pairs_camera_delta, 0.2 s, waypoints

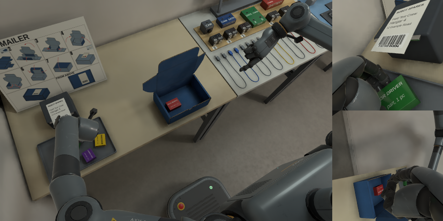R 329 -222 910, -49 12 87, -52 76 -39, 0, tips 35 77 94, 30 110 120, 6 40 65, -13 37 59. L -388 122 931, -7 43 90, 99 11 2, 44, tips 17 -16 124, 26 -77 125, 6 -76 125, -13 -40 60. Base. Camera 1791, 7 -42 -90

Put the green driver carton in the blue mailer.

R: position x=+0 y=+0 z=+0 thumb thumb_x=+0 thumb_y=+0 thumb_z=+0 index index_x=+0 index_y=+0 index_z=+0 middle middle_x=+0 middle_y=+0 middle_z=+0 ring ring_x=+0 ring_y=+0 ring_z=+0 | L: position x=+0 y=+0 z=+0 grip=-15 thumb thumb_x=+2 thumb_y=-19 thumb_z=-3 index index_x=-1 index_y=+10 index_z=-1 middle middle_x=+0 middle_y=+10 middle_z=-2 ring ring_x=+0 ring_y=-1 ring_z=-3 | base forward=+0 left=+0 turn_left=+0.0
